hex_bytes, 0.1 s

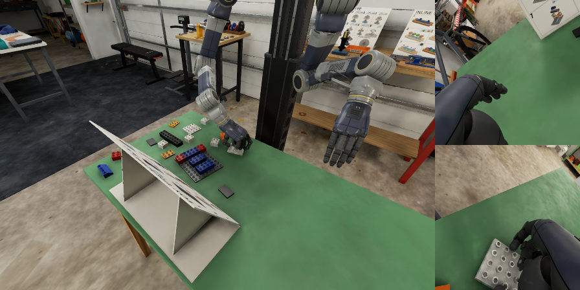R 68 554 656, 0 100 0, 94 0 -33, 34, tips 15 13 113, 15 81 114, 6 43 71, -10 41 63, -21 40 57. L 332 399 461, 0 100 0, 56 0 83, 96, tips 15 12 123, 21 -106 124, 4 -106 125, -13 -107 122, -28 -104 102. Base. Camera 563, -1 63 77, 100 2 0

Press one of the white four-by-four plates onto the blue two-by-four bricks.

7FD808799800800800CC98008008008017EA7F6800800800800800800800800800800800800800800800000800800800800800800800800800800800800800800800800800800
